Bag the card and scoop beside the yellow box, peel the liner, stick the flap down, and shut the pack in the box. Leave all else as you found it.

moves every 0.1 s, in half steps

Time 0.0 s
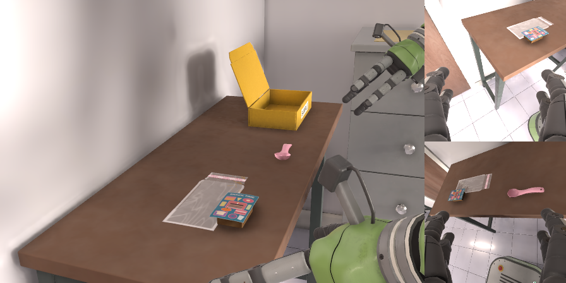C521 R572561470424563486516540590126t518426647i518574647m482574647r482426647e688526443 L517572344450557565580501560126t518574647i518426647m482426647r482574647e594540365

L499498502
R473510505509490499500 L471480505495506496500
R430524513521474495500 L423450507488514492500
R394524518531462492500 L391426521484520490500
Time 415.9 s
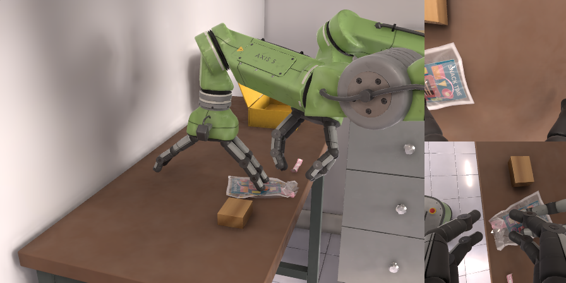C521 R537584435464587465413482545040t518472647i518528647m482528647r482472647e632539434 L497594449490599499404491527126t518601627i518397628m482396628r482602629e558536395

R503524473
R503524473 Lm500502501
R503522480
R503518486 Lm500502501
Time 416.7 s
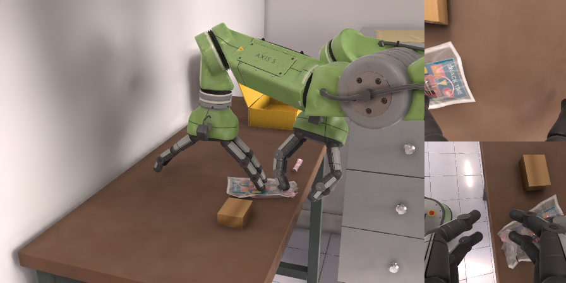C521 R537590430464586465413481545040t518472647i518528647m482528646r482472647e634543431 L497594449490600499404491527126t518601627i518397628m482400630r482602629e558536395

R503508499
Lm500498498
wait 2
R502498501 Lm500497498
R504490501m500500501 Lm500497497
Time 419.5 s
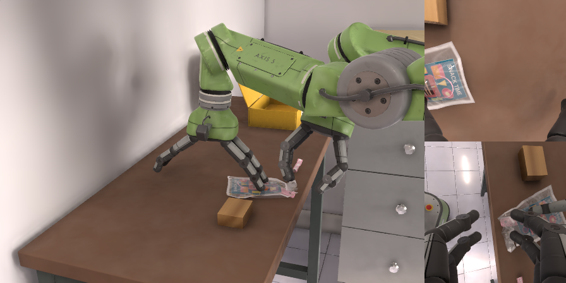C521 R541588435461587470413477544044t518470647i518530647m482530647r482470647e638543431 L497594449490600499404491527126t518601627i518397628m482397628r482602629e558536395

R525490502533500514500
R527496501535498515500
R528500499537498515500
R528508493536498517500 L505500498
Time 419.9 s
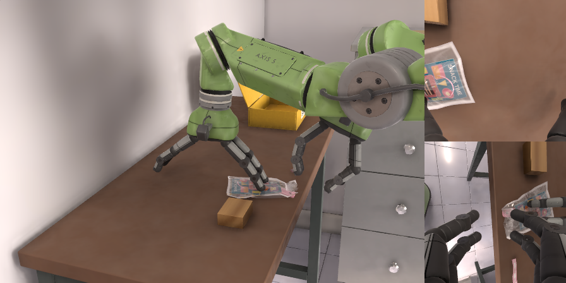C521 R545587436454588488416461537044t518470647i518530647m482530647r482470647e650548426 L497594449490600499404491527126t518601627i518397628m482397628r482602629e558536395

R527512488536498519500 L508498496
R528516487536498519500 L512500496
R527516488532498518500 L515500495
R518510491521498512500 L515500495
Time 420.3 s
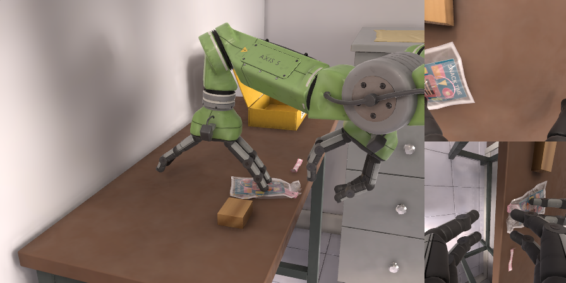C521 R551590434442580512422440521044t518470647i518530647m482530647r482470647e663553422 L498594448490599499404490527126t518601627i518398628m482397628r482602629e559538394

L513500494
L513500494
L513502494
hold
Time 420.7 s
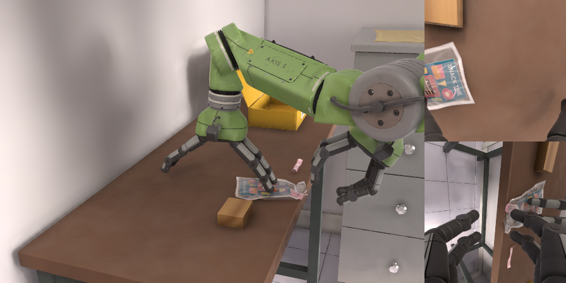C521 R551590434440579515424438518044t518470647i518530647m482530647r482470647e665554422 L501594447490599499404490527126t518601627i518398628m482397628r482602629e561540392

hold
hold
hold
R504504506500506500500 L507500498
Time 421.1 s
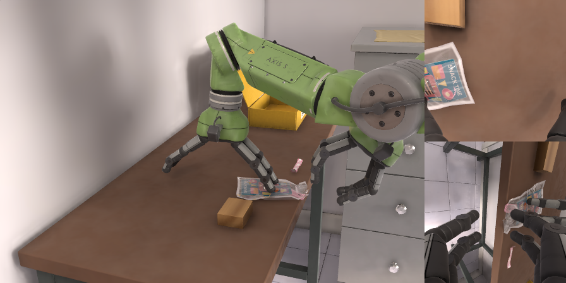C521 R551590434440579515424438519044t518470647i518530647m482530647r482470647e665554422 L501594447490599499404490527126t518601627i518398628m482397628r482602629e561540392

R508508513500510500500 L512500496m500499499
R509510518500512500500 L513500494
R509508518500514500500 L512498496
R507508517500514500500 L512500496
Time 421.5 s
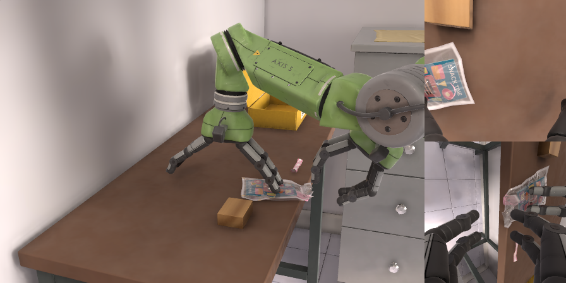C521 R553592438442579520426438526044t518470647i518530647m482530647r482470647e666555422 L504594446490599499404490527126t518601627i518398629m482397628r482602629e563541391

R505510515500512500500 L512500496
R499510510 L513500494
R495510507 L513498494
R497506503
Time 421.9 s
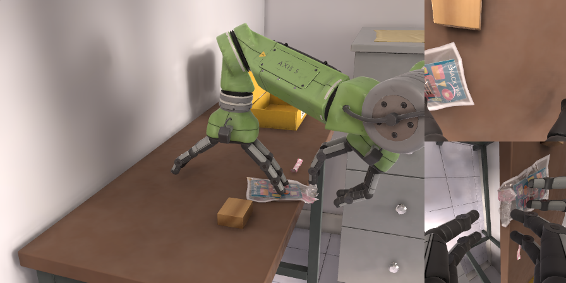C521 R553595440443579522427438529044t518470647i518530647m482530647r482470647e665555422 L506594445489599499404490527126t518601627i518398629m482397628r482602629e565543390

hold
L503500499
Li500499500
R500500500
R493500502 Li500501500
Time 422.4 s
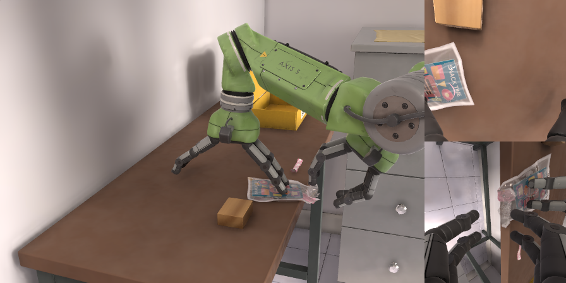C521 R552595440443579522427438529044t518470647i518530647m482530647r482470647e665555422 L506594445489599499404490527126t518601627i518396628m482397628r482602629e565543390

R488500504
R483498505 Li500501500
R485500505
R485500505
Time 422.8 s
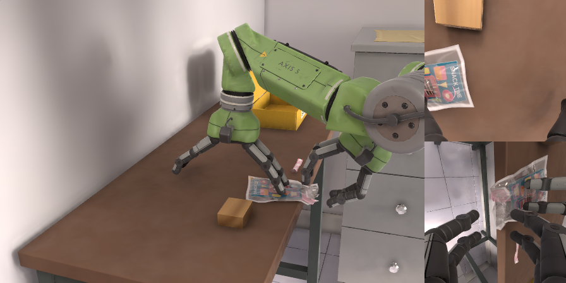C521 R549595441443579522427438529044t518470647i518530647m482530647r482470647e662555422 L506594445489599499404490527126t518601627i518399629m482397628r482602629e565543390

R486500504
Li500498499
R497500501 Lm500500499
R502500501 Li500499499
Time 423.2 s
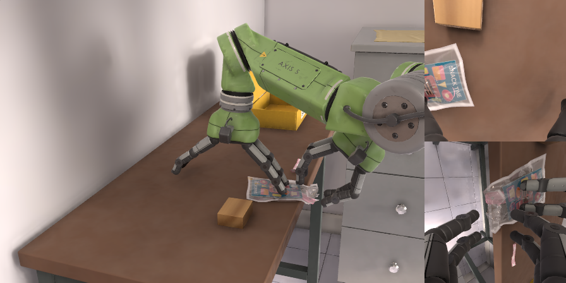C521 R547595442443579522427438529044t518470647i518530647m482530647r482470647e659555422 L506594445490599499404490527126t518601627i518397628m482398629r482602629e565543390

Lm500499499
hold
hold
Rt500505500i500496500m500495500r500504500 Lm500497498
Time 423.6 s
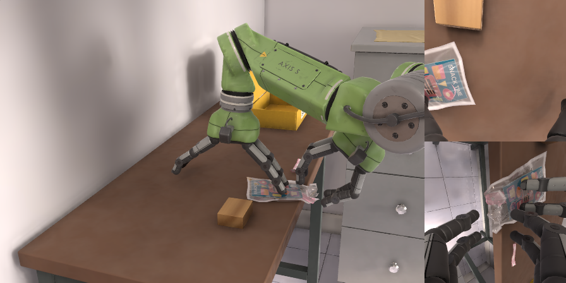C521 R547595442443579522427438529044t518470647i518530647m482530647r482470647e660555422 L506594445490599499404490527126t518601627i518397628m482398629r482602629e565543390

Rt500506500i500495500m500494500r500505500
Rt500506500i500495500m500494500r500505500
Rt500506500i500495500m500494500r500505500
Rt500506500i500495500m500494500r500505500 Lm500501500
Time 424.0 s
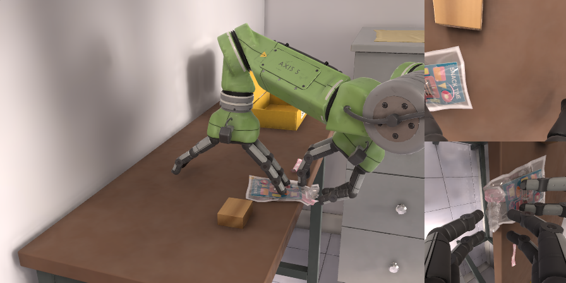C521 R547595442443579522427438529031t518477647i518524647m482524647r482476647e660555422 L506594445489599499404490527126t518601627i518398628m482396627r482602629e565543390

Rt500506500i500495500m500494500r500505500 Lm500502501
Rt500506500i500495500m500494500r500505500
Rt500506500i500495500m500494500r500505500
Rt500506500i500495500m500494500r500505500
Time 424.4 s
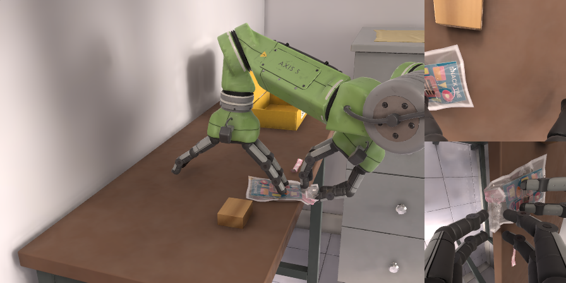C521 R547595442443579522427438529018t518485647i518518647m482517647r482481647e660555422 L506594445489599499404490527126t518601627i518398629m482399629r482602629e565543390

Rt500506500i500495500m500494500r500505500
Rt500506500i500495500m500494500r500505500
Rt500506500i500494500m500494500r500505500 Lm500498499
Rt500506500i500494500m500493500r500505500
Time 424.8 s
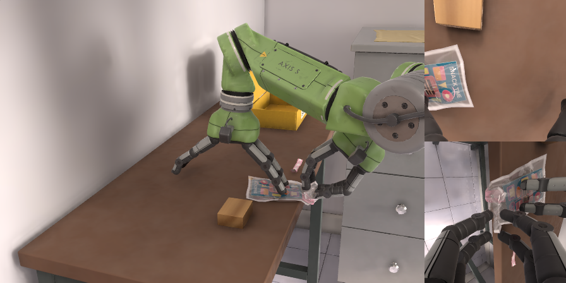C521 R547595442443579522427438529007t519491647i518514647m482510647r482487647e660555422 L506594445490599499404490527126t518601627i518398629m482398629r482602629e565543390

Rt500507499i500494499m500493499r500505500 Lm500499499
Rt500507499i500493499m500493499r500505500
Ri500492499m500494499r500505500
Rt500502499i500495499r500506500
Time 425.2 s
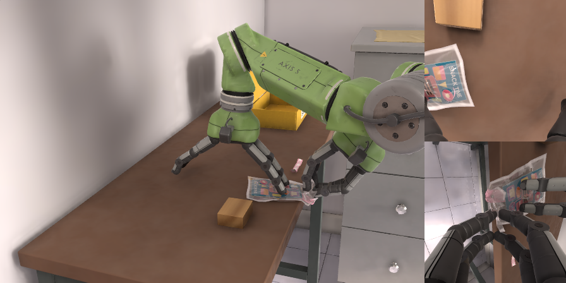C521 R547595442442579522427438529000t519495648i518512648m482504648r482491648e660555422 L506594445489599499404490527126t518601627i518398629m482397628r482602629e565543390

Ri500497498r500507499
Rr500508499
Rt500509496i500487495m500488495r500512495
Rt500517491i500475488m500476486r500523486
Rt500524485i500465479m500466477r500533477 Lm500501500
Rt500525485i500464478m500466476r500533477 Lm500501500
